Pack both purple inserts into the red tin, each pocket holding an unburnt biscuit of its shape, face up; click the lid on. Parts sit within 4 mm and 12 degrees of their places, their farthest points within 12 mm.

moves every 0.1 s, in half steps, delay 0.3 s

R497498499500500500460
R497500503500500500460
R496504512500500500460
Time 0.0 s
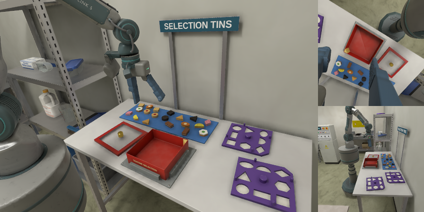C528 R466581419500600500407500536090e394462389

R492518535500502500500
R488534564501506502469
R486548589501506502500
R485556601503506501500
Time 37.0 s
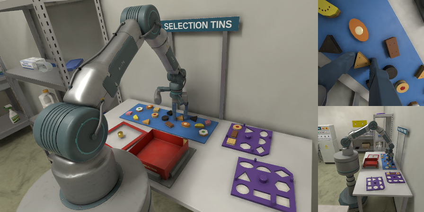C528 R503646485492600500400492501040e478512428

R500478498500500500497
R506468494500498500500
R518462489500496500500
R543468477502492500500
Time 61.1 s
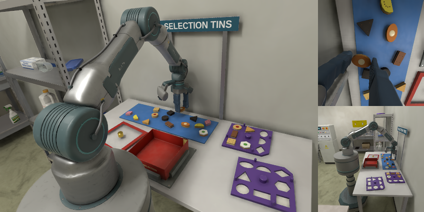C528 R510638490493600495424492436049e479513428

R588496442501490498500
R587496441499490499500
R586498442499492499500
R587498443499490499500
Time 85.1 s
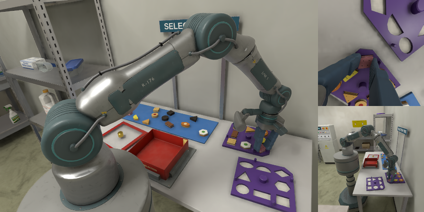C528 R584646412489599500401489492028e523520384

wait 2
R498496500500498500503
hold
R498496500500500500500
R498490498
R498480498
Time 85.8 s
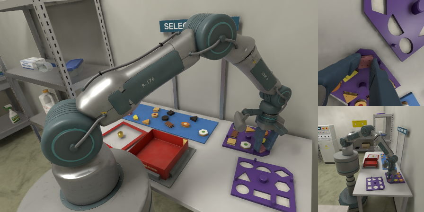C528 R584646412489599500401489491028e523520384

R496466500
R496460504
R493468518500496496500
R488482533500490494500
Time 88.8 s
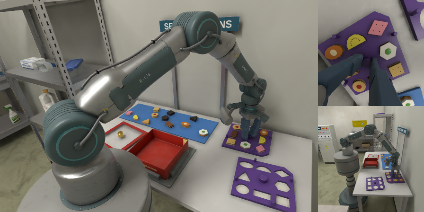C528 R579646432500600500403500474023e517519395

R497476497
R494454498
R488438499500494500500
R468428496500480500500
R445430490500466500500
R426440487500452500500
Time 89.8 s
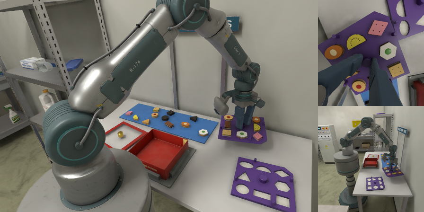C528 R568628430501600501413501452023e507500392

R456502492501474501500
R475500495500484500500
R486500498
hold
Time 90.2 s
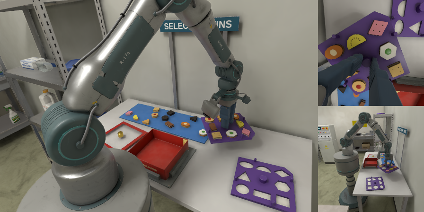C528 R553625428500600501435501424023e499491391

hold
R498496497
hold
hold
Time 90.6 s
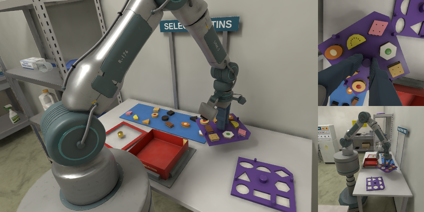C528 R549626428500600500441500419023e498490391

hold
B498504500
B491514500
B482527500
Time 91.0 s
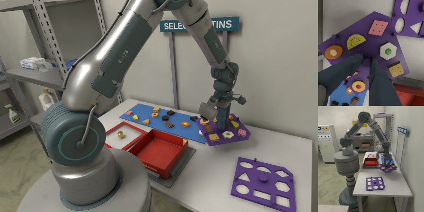C528 R549626427500600501441500420023e498490391

B476537500
B474540500
B476537500
B482528500
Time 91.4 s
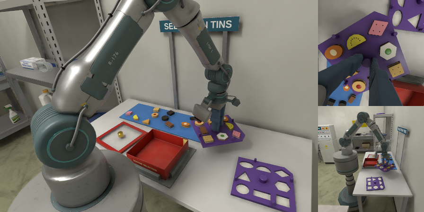C528 R540626425500600500440500420023e491490389

B491514500
R503498500
hold
hold
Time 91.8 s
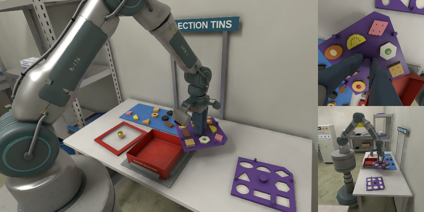C528 R523626422500600501441501420023e473490386

hold
hold
hold
hold
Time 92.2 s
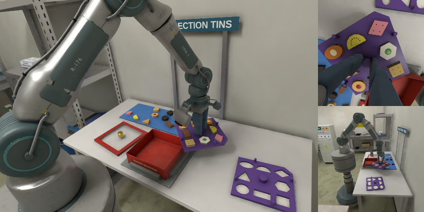C528 R524626422500600500441500420023e472490385

R490494497500496500500
R479490495500488500500
R455488493500472500500
R434488492500458500500
R415492490500448500500
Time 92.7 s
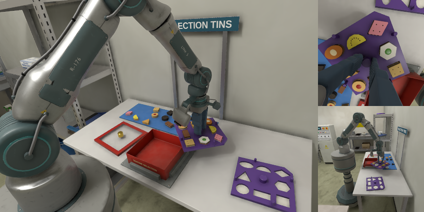C528 R523626422500600500441500419023e472490385

R408496488500444500500
R408500486500442500500
R413502487500444500500
R424504489500452502500
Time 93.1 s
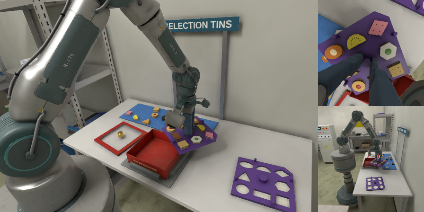C528 R511624420500600500467500406023e465484385

R440504491500462502500
R458504493500474500500
R474504496500486500500
R486504497500494500500
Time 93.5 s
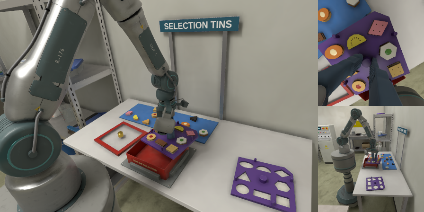C528 R492625418500600500507500400023e457479385

hold
hold
R498498500
hold
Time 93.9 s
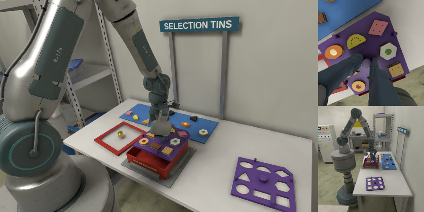C528 R486627417500600500521500402023e455478386

hold
hold
R491496494
R484496488
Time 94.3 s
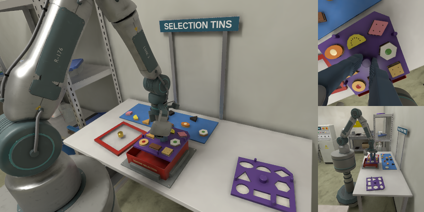C528 R486627417500600500521500402023e455478386

R475498481
R472500478
R474504480
R481506486
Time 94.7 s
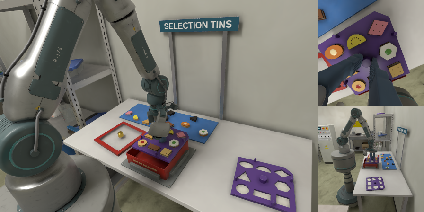C528 R484627416500600500521500402023e455478386

R489508492
R495508497
R498508500
R498508500
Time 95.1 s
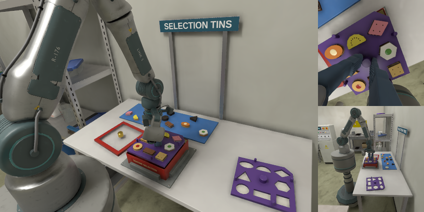C528 R480629412500600500521500402023e453477385

R498506498
R498502498
hold
hold
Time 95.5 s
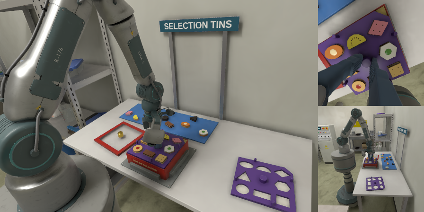C528 R480631412500600500521500402023e455479387

R496502499
R496508499
R496520499
R496530499
R496534499
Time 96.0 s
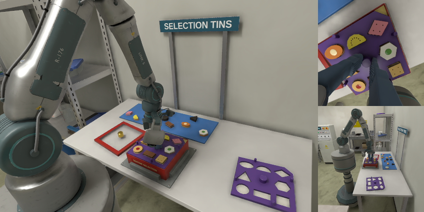C528 R480632412500600500521500402023e455479387

R498532500
R498524498
R498518498
R498510500
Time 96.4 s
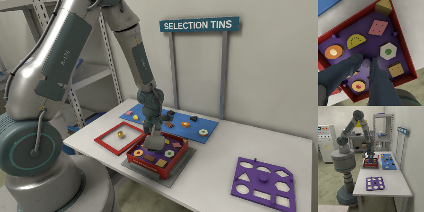C528 R479638412500600500521500402023e459484391

R498502500
R498498500
hold
hold
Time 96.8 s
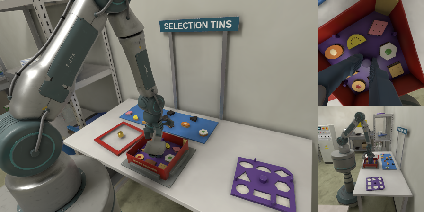C528 R479643412500600500521500402023e462487394

hold
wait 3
R498500500502498500510
R498500500502498500509
R498500500500500500500
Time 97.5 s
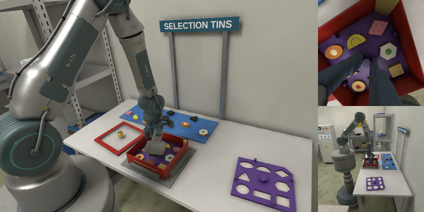C528 R479644412500600500521500402023e462488394

R496498499
R497492497
R499484496
R499468494
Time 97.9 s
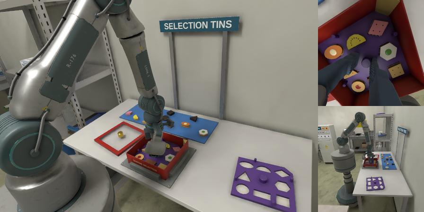C528 R479644412500600500521500402032e462488394

R498448498
R497442497
R496446499
R497462503
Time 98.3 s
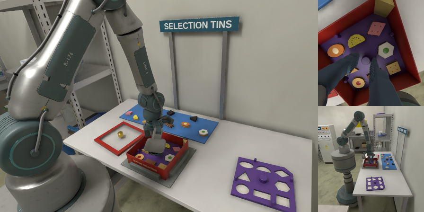C528 R480639411500600500521500402032e460485392

R494478511
R483490529500504500503
R470494555498506500500
R460498578498508500500
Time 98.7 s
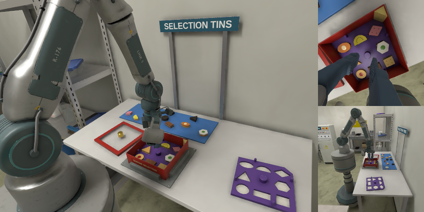C528 R479630412500600500521500402032e454478386

R453500591498508500500
R452502593498508500500
R452504594498508500500
R451506595498510500500
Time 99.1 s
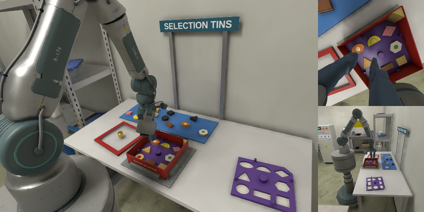C528 R474629423500600499517499401035e449479392

R451510595498510500500
R452510596498510502500
R452510595500510502500
R452510596500508500500
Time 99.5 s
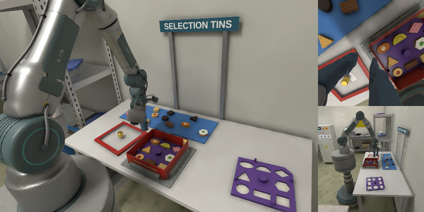C528 R463631446501600496509495401035e442484403

R452510595500508500500
R451510594498510500500
R453510593498510502500
R453510594500508502500
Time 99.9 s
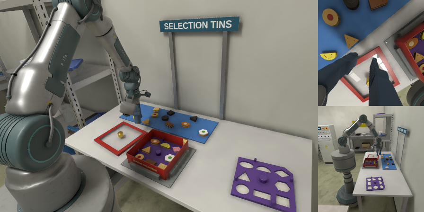C528 R452633467501600493503493400035e435492415

R453510595500508500500
R454510590500508500500
R459510582500508500500
R467508566500508502500
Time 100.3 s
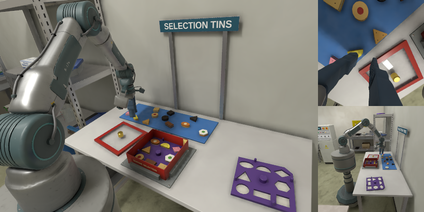C528 R442636488500600491496491401035e429504425

R476506549500506502500
R486502530
R492500515
hold
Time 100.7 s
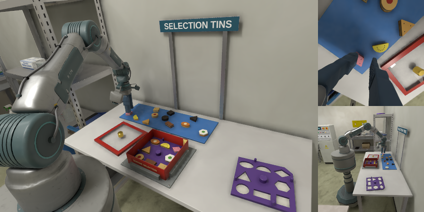C528 R434639505499599489489489401035e424518434

R500498500
R502498498500500500500
hold
hold
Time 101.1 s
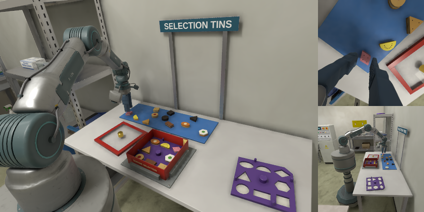C528 R432639509499599490489489401035e423523436

hold
hold
R503496495
hold
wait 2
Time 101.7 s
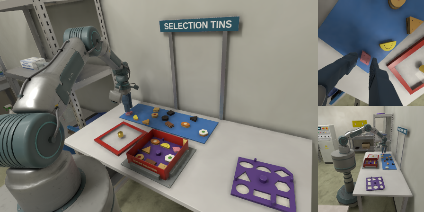C528 R432639509499599489489489401035e423523436

R499504496
R499512496
R499520496
R499524496
R499520496
